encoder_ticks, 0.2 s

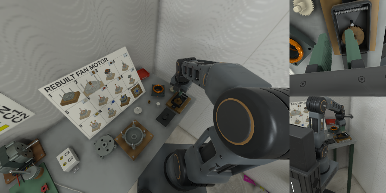R joints -1 -1 121 -8 53 45, 426 -11 89, 14 -10 -98, -64 -77 -1, 24. Torso joints 350. Base. Camera 15 169 551, 62 2 -79, 4 -100 0
2032,2032,3422,1961,2650,2566,24,350,0,0,2048

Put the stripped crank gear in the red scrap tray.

2016,1969,3535,1892,2569,2632,24,350,0,0,2048
